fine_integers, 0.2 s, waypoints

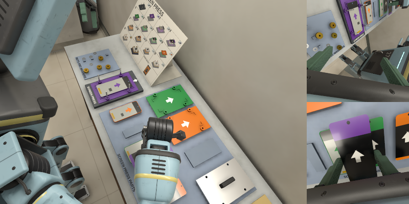R 412 -352 923, 0 -1 -100, -13 -99 1, 72. L 485 263 1069, -30 -69 -66, -50 -48 72, 110. Base. Camera 219 -501 1631, 39 39 -83, 81 -58 10
41171,-35184,92308,31288,-2082,39,7201,48537,26283,106892,21636,-7690,-710,11000,0,0,0

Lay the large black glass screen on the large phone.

41884,-29857,92936,31333,-2084,37,7075,48533,26285,106942,21631,-7691,-699,11000,-23,5,-2
